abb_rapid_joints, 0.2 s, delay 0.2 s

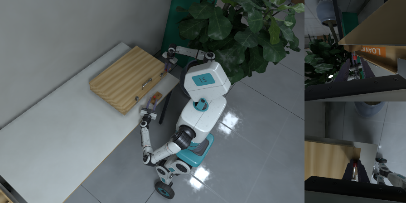R joints 93 59 -99 77 -88 84 112, 517 -433 918, 0 -1 -100, -100 8 0, 16. L joints 21 24 -58 89 140 -23 69, 440 -115 869, 31 -95 0, 95 31 0, 40. Torso joints 374. Base. Camera -17 987 2528, 22 -53 -82, -82 -55 13
T_ROB_R: MoveAbsJ [93.1,59.4,-98.9,76.5,-87.5,84.3,111.6], vmax, fine, tool0;
T_ROB_R: g_MoveTo 16.1;
T_ROB_L: MoveAbsJ [21.2,23.7,-57.6,88.5,140.2,-23.0,68.9], vmax, fine, tool0;
T_ROB_L: g_MoveTo 39.7;
Set_torso [374.2];
Set_base [0.0,0.0,0.0];

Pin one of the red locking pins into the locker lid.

T_ROB_R: MoveAbsJ [93.1,59.2,-98.8,76.9,-87.6,84.3,112.2], vmax, fine, tool0;
T_ROB_R: g_MoveTo 0.0;
Set_base [-0.1,0.0,0.0];
